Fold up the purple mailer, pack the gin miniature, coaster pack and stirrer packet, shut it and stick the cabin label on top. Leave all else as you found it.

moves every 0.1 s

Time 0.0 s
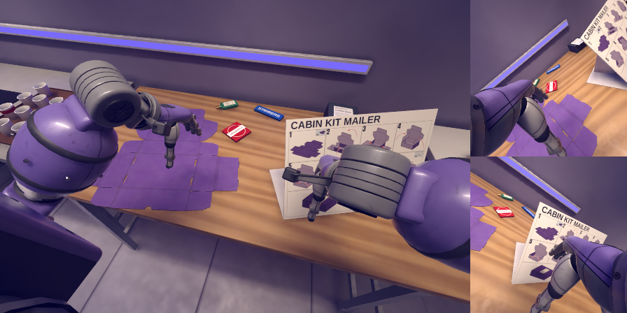C549 R543600309500600500541500591096t515488623i521606624m504606625r487607622e601557251 L468590336500600500459500409096t515512623i521394624m504394625r487393622e406585281 E524549

hold
E490500
E465501
E435502
E414502
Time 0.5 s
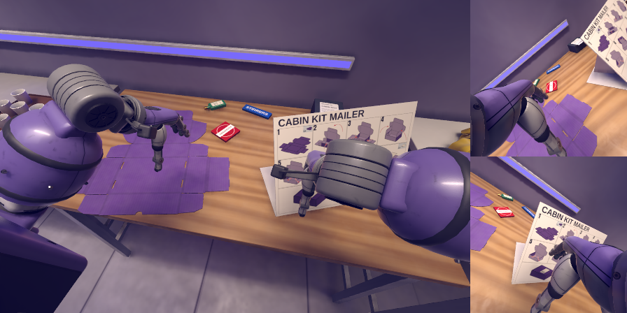C549 R535600313500600500531500595096t515488623i521606624m504606625r487607622e598557262 L457590332500600500469500405096t515512623i521394624m504394625r487393622e401584271 E518549

E414502
E438501
hold
hold
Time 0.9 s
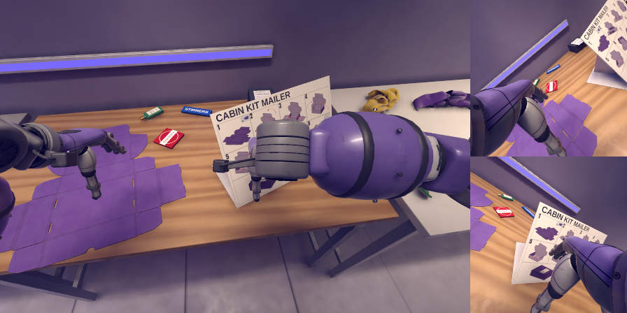C550 R509599320500600500502500600096t515488623i521606624m504606625r487607622e585556290 L429590316500600500498500400096t515512623i521394624m504394625r487393622e393584241 E501549

hold
hold
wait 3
B500501501
B501504503
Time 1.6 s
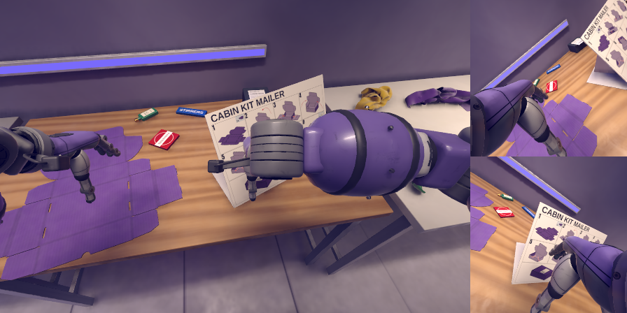C550 R508599321500600500501500600096t515488623i521606624m504606625r487607622e584556291 L428590314500600500500500400096t515512623i521394624m504394625r487393622e393584239 E500549

B501508506
B502512509
B502516511
B503520514
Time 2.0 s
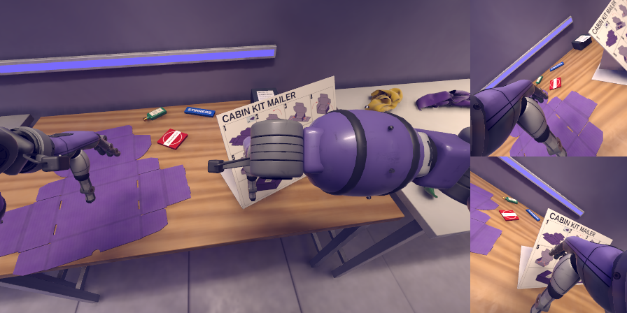C550 R508599321500600500500500600096t515488623i521606624m504606625r487607622e585556291 L428590314500600500500500400096t515512623i521394624m504394625r487393622e394584239 E500549

B503522516
B503525519
B504529521
B504532523
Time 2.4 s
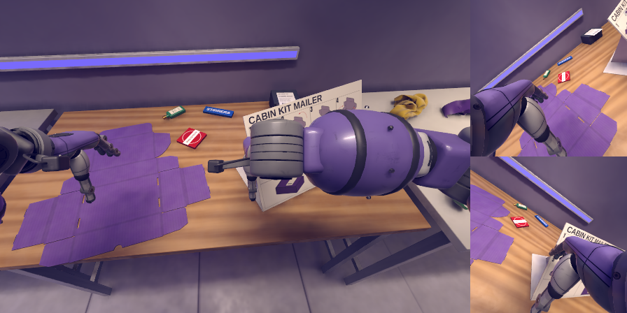C550 R508599321500600500500500600096t515488623i521606624m504606625r487607622e586557290 L428590315500600500500500400096t515512623i521394624m504394625r487393622e395584240 E500549

B504534524
B504536526
B505538527
B505539529
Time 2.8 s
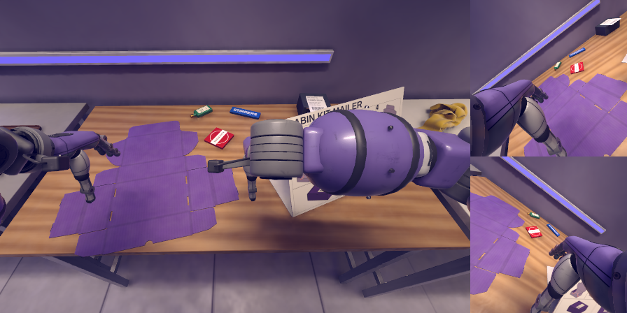C550 R508599321500600500500500600096t515488623i521606624m504606625r487607622e586557290 L428590315500600500500500400096t515512623i521394624m504394625r487393622e395584240 E500549

B505540529
B505540530
B505542531
B505541530
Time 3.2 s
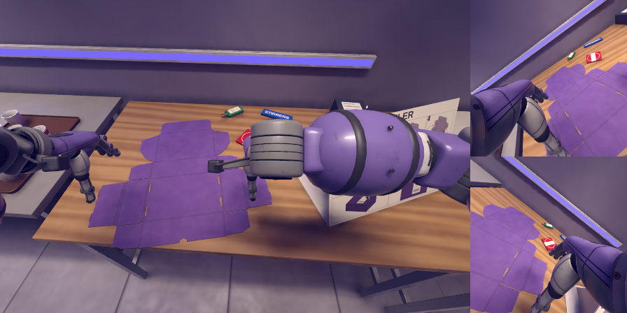C550 R508599320500600500501500600096t515488623i521606624m504606625r487607622e586556290 L428590314500600500500500400096t515512623i521394624m504394625r487393622e396584240 E500549

B505541530
B505541530
B505540529
B505539528
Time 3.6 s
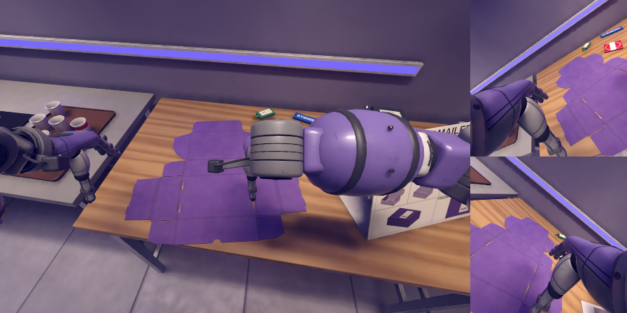C550 R508599320500600500501500600096t515488623i521606624m504606625r487607622e586556290 L428590315500600500500500400096t515512623i521394624m504394625r487393622e396584240 E500549

B505537527
B504535526
B504533524
B504530522
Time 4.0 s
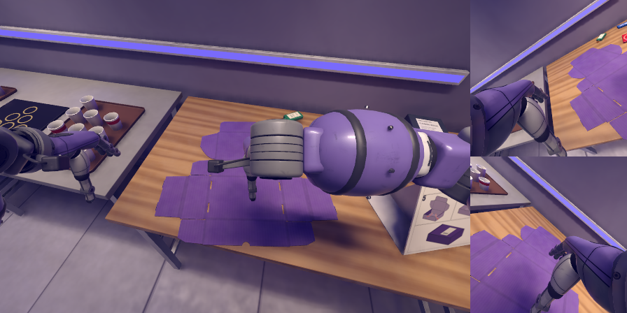C550 R508599321500600500501500600096t515488623i521606624m504606625r487607622e586556290 L428590315500600500500500400096t515512623i521394624m504394625r487393622e395584240 E500549

B504527519
B503524517
B503521516
B502517513
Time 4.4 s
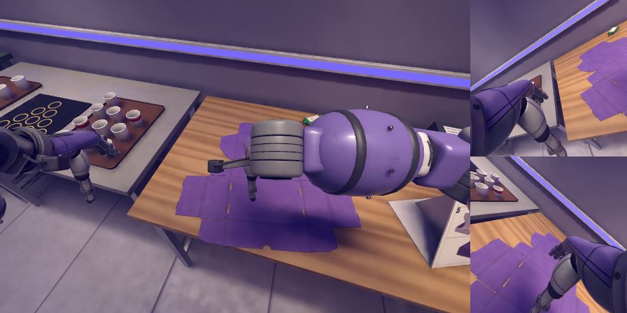C550 R508599321500600500501500600096t515488623i521606624m504606625r487607622e585556291 L428590315500600500499500400096t515512623i521394624m504394625r487393622e395584239 E500549

B502514510
B502510507
B501506505
hold
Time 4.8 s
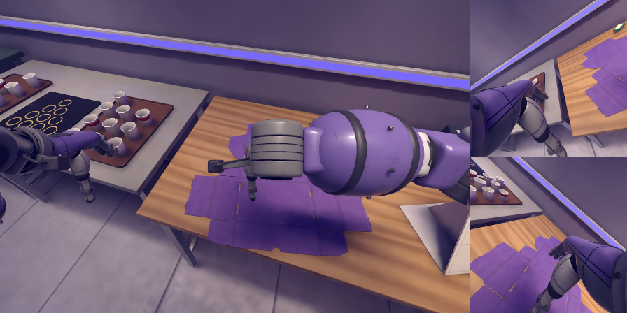C550 R508599320500600500501500600096t515488623i521606624m504606625r487607622e584556291 L428590314500600500499500400096t515512623i521394624m504394625r487393622e394584239 E500549

hold
hold
hold
hold
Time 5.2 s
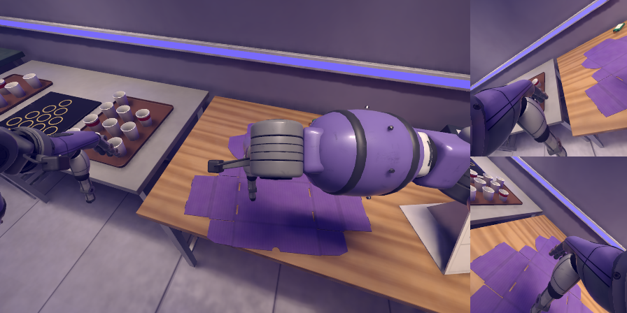C550 R508599321500600500501500600096t515488623i521606624m504606625r487607622e584556291 L428590314500600500500500400096t515512623i521394624m504394625r487393622e393584239 E500549

hold
hold
R500501500 L500501500
R500507500499500500500e498519497 L500507500499500500500e497502499
R500515499e496542495 L500515500e494507500
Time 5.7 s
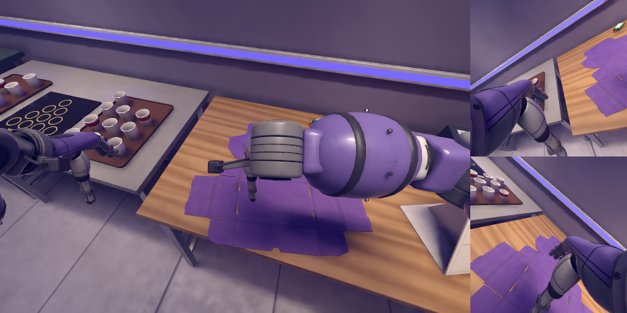C550 R508600320500600499501501600096t515488623i521606624m504606625r487607622e583558290 L428591314500600499500499400096t515512623i521394624m504394625r487393622e393583238 E500549

R500525498e494559494 L500524499499500500500e492514500
R500527499500500500500e492561493 L500526499e492518499
R500529499e491560491 L500528499e493519497
R500524500e491550494 L500523500e494518500
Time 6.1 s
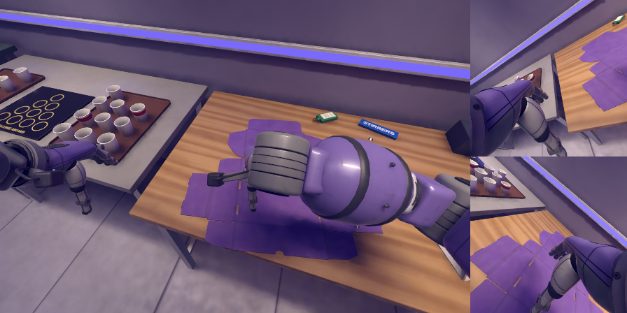C550 R508601314500600498500502600096t515488623i521606624m504606625r487607622e581571282 L428592309500600499500499400096t515512623i521394624m504394625r487393622e390580232 E500549

R500523500e491545496 L500522500e494518501
R499519501e490542497 L500520501e494517502
R500519501e490541495 L500520501e494516501
R500518501e489540494 L500518501e494514501
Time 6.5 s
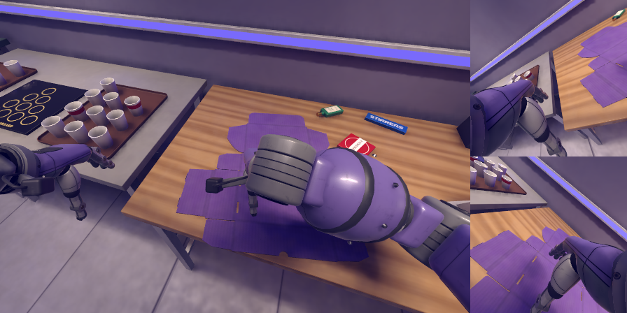C550 R508599311500600499500501600096t515488623i521606624m504606625r487607622e577579277 L428590305500600499500499400096t515512623i521394624m504394625r487393622e387577229 E500549

R500519500501500500500e488541492 L500519501e490508500
R500514500e486538494 L500517501e490507501
R500508500e490525498 L500511500e493506502
R500501501
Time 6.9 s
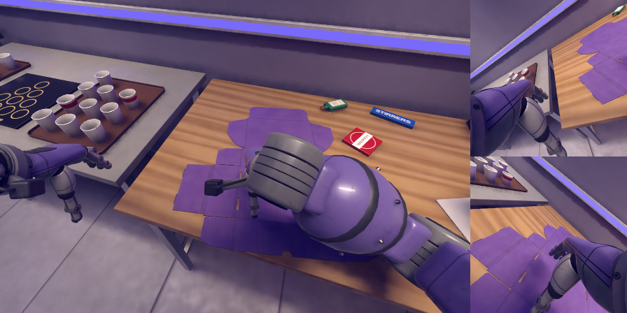C550 R508596310500600500500500600096t515488623i521606624m504606625r487607622e572586273 L428588304500600499500499400096t515512623i521394624m504394625r487393622e384572228 E500549

hold
hold
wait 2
Lm500503500
Li498500500m500520498r500513502
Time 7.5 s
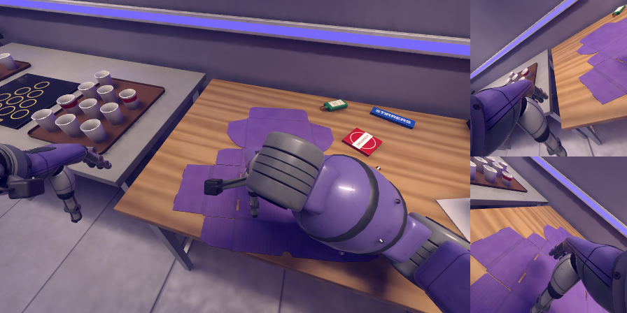C550 R508596310500600500500500600096t515488623i521606624m504606625r487607622e572586273 L428588304500600499500499400096t515512623i521394624m504394625r487393622e384573228 E500549

Li496500500m500547483r501546492
Li495500500m502556459r502561468
Lm502540454r502551450
Li498500500m502516466r502523457
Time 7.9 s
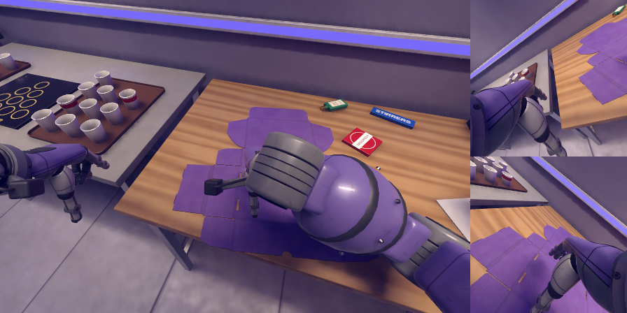C550 R508596310500600500500500600096t515488623i521606624m504606625r487607622e572586273 L428588304500600499500499400073t515512623i516395624m506453589r489455593e384573228 E500549

hold
Lr501501492
Lr500500495
Rm500497500 Lr500499496
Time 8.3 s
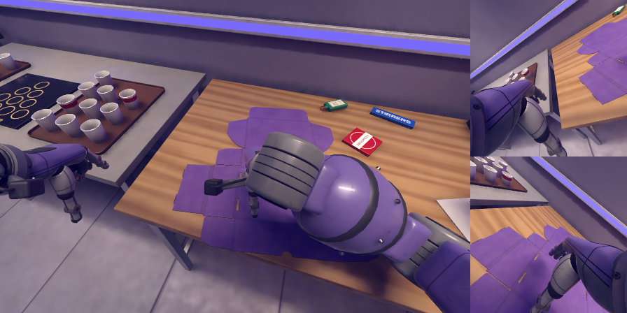C550 R508596310500600500500500600096t515488623i521606624m504606625r487607622e572586273 L428588304500600499500499400072t515512623i516395624m506456574r490461569e384573228 E500549

Ri498500500m500480498r500487501
Ri496500500m500453483r500460494
Ri495500500m502444459r502439468
Rm502460454r503448451
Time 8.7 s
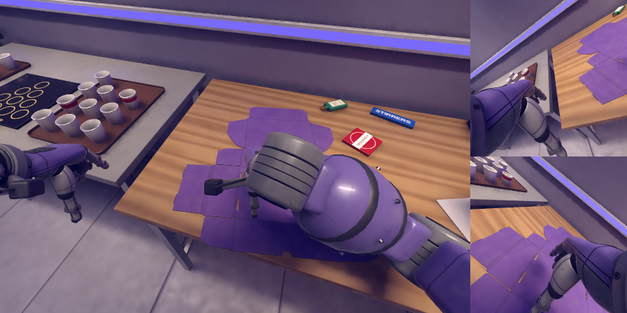C550 R508596310500600500500500600080t515488623i517606624m504560608r487566614e572586273 L428588304500600499500499400072t515512623i516395624m506456574r490460567e384573228 E500549

Ri498500500m502484466r503475452
hold
Rr500501491
Rt500501500i500499500r500500497 Lt500499500i500501500
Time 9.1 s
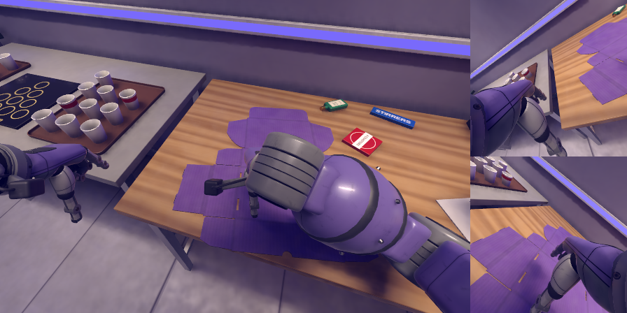C550 R508596310500600500500500600072t515488623i516605624m506544575r490541567e572586273 L428588304500600499500499400072t515512623i516395624m506456574r490460567e384573228 E500549

R514501511502494501500t500506501i500493501 L515503511501506499500t500494502i500506502
R533502525504486501500t500512501i500489501 L535506527503515498500t500489501i500511501e509507532
R547503535505480502500t500514501i499486499 L549507538504520497500t500486501i499515499e518515544
R551503538506478503500t500513496i500486492 L553507541505522497500t500488498i500512496e526520546
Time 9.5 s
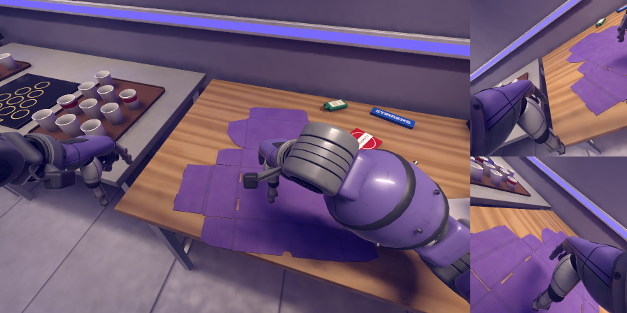C550 R519597318498600503484496599055t515499624i515593625m506544574r490540566e588581267 L439590313502600501483502401055t515502625i515407625m506456574r490460567e387575239 E500549

R550503538506478503500t500512489i500486484 L553508540505522497500t500491493i500510489
R551502539506478503500t501512483i501490485 L554509541506523497500t500490487i501511484
R551502539506478504500t500508487i500497492 L553508541506522496500t500490484i500506490
R551502539506479504500t500505492i500499497 L553508541506522496500t500495491i500503493
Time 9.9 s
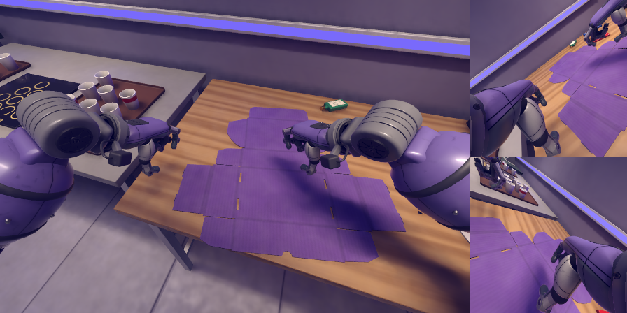C550 R538598333493599509455489589032t516514610i516578609m506544574r490540566e606569257 L461593329507600506454509412034t516488613i516421610m506456574r490460567e400582256 E500549

R553501540507479504500t499503499i500498499 L554508542505522496500i499500500
R552501540507479503500t500499500i500500499 L554509542505522497500t500495500i501506499m500500498r500500498
R549505539507481503500t500502500i500498500 L554509542506522496500t500498499i500500499m500501500r500500499
R540511535505484502500t500500499i500500499 L552508540506522496500t500494498i501505498m500500499r500500499
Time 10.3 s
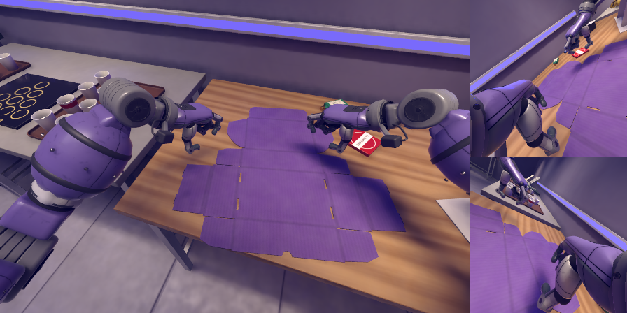C550 R558599349485598514432479571030t516516608i516578608m506544574r490540566e608564258 L483597346514599509430517431028t516483609i516424609m506456573r490460565e416582272 E500549

R528522532504488502500 L550511540506521496500t500501499i500498499
R514532528i500501500 L545515539505518497500t500501498m500500501r500500501
R505529518501498500500 L533525535504513498500m500500501
R501515508 L519535531502507499500
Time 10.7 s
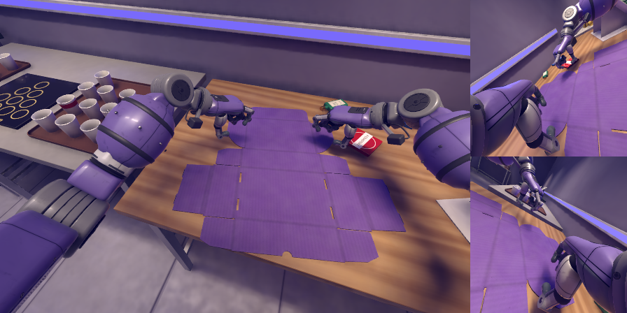C550 R566610360480597515426475562029t516516607i516578608m506544574r490540566e599568267 L501603362521597510415523452029t516483607i516423608m506457574r490460566e434577285 E500549

L507531520t500501500
L502516509501500499500
R500500499500500499500
hold
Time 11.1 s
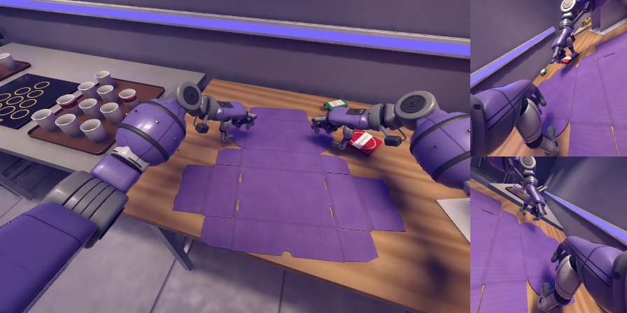C550 R566610361481597516425476562030t516516607i516578608m506544574r490540566e599569268 L503611367522597511415524454030t516484607i516422608m506456574r490460566e439576287 E500549

hold
R501506501 L501506500
R502514501 L501513501
R502519501 L501518501
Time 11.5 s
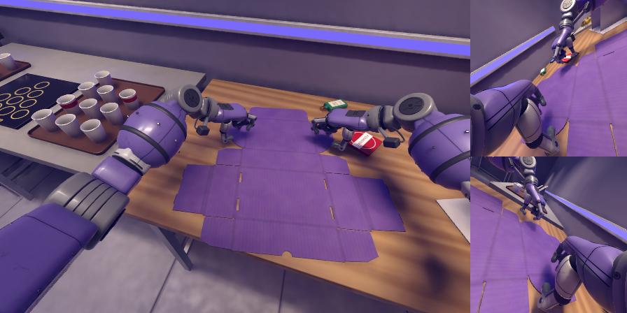C550 R566613361482597516425476562030t516516607i516578608m506544574r490540566e598569268 L503613367522597511415524454030t516484607i516422608m506456574r490460566e440577287 E500549

R501518501 L501518502
R500515501 L500515501
R500514500 L500513500
R500509500 L500509500
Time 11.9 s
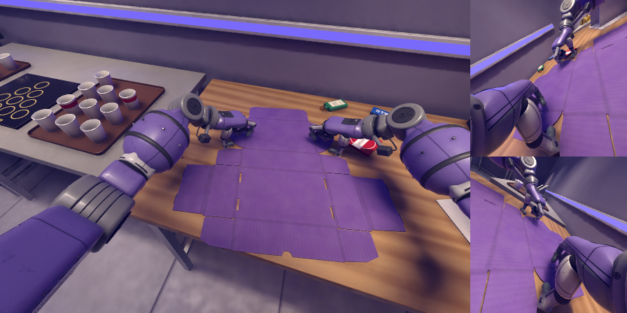C550 R567620361481597516425476562030t516516607i516578608m506544574r490540566e596572269 L503620368522597511415524454030t516484607i516422608m506456574r490460566e442578286 E500549

hold
R500504500
R500504500t501499500
hold
R497503499t501498500 L503503499
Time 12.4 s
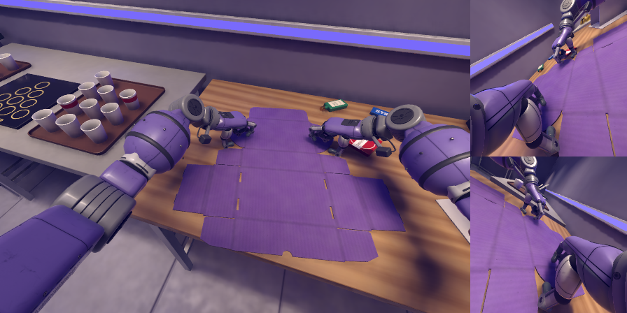C550 R567620362482597516425476562029t516517607i516578608m506544574r490540566e596572269 L503620368521597511415524454029t515484607i516422608m506456574r490460566e442578286 E500549

R492501498 L508501497t501501500
R489500497 L512500495
R487500497 L513500494
R485500498 L503501495
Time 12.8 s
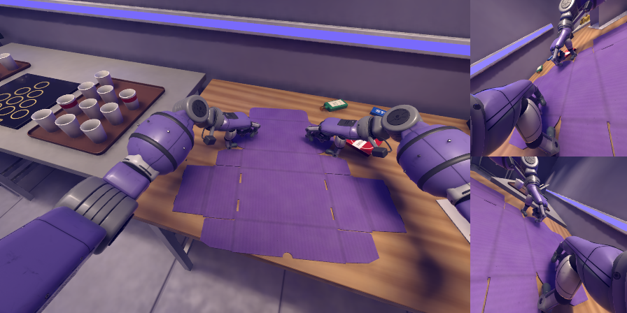C550 R563619361482597516425476562031t515515607i516578608m506544574r490540566e596572268 L506619366521597511415524454031t515485607i516422608m506456574r490460566e443579286 E500549

R481501499 L492501496
R479502501500499501500 L483501498500499500500t502499500
R478502501 L480502499
R478502501500499501500t502501500 L479502500500498500500
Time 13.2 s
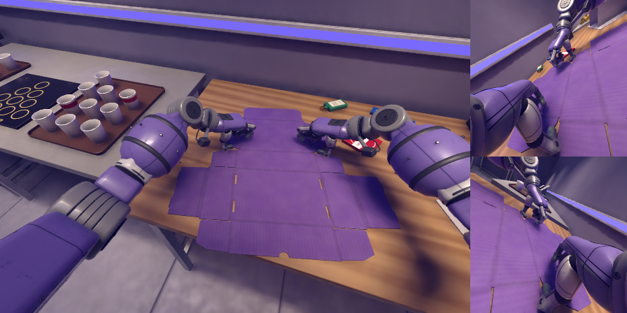C550 R556619361482597515425476561031t515515607i516578608m506544574r490540566e594573268 L501619365521597511415524453030t517484607i516422608m506456574r490460566e439580284 E500549

R478502501 L480502499
R478502501500499500500 L480502499
R478502501e495501504 L480502499500499499500t500499500
R477502501500498501500t502501499e494501504 L479502499
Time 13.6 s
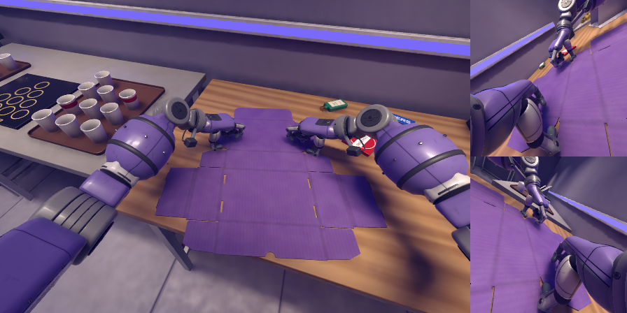C550 R548619361482597515424477560030t516515607i516578608m506544574r490540566e592574270 L493619365521597512416524452030t517484607i516422608m506456574r490460566e434581282 E500549

R478501501 L480502499500499500500
R478501501 L480502499500499500500t500499499
R479501501501499500500 L481501499500499499500
R479500501 L480501499
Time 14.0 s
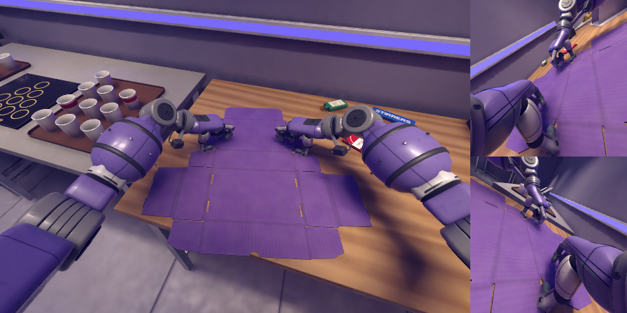C550 R540620361481597515423476559029t517517607i516578608m506544574r490540566e589575272 L485620364521597512416524451029t517483607i516422608m506456574r490460566e429582280 E500549

R480500501500499500500 L480500499500499500500t499501500
R480500501 L480500499500498500500
R480500501500499500500 L480500499
R480500501t500499500 L480501499500499500500
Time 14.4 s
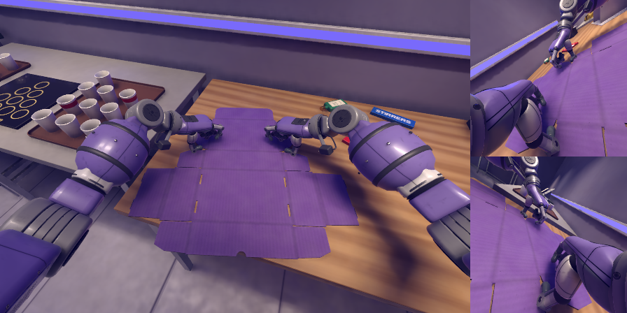C550 R532620362481597514422476558029t517517607i516578608m506544574r490540566e586576274 L477620364521597512417524449029t516484607i516422608m506456574r490460566e425582278 E500549

R480500501500499500500t499499500 L480501499500499500500
R490500502500499500500 L482501501t500501500
R503501503 L485501503
R513501505 L486501505
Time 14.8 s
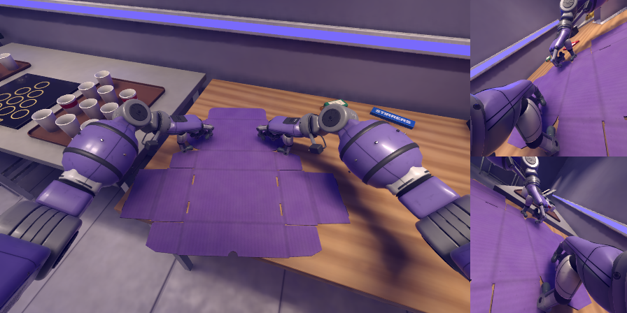C550 R527620363481597514421476557030t516516607i516578608m506544574r490540566e583576276 L470620364521597513418524448029t516483607i516422608m506456574r490460566e422581277 E500549

R517500505 L484501506
R516498505 L484498506
R513494504t499499500 L488493505
R508483503t499500500 L492483504
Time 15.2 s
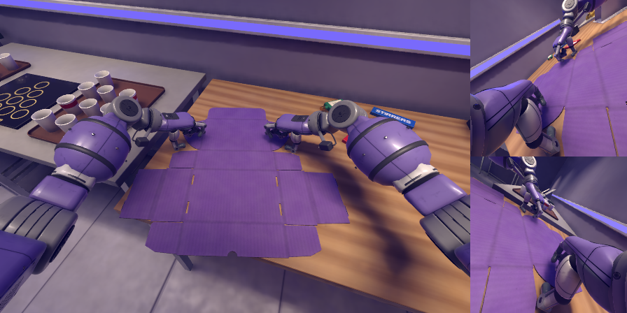C550 R533619364481597514421476557030t516516607i516578608m506544574r490540566e584575276 L464618366521597512418524448030t516484607i516422608m506456574r490460566e420579278 E500549

R505473502 L495473502
R502476501 L498476501
R501487500 L499488500
hold
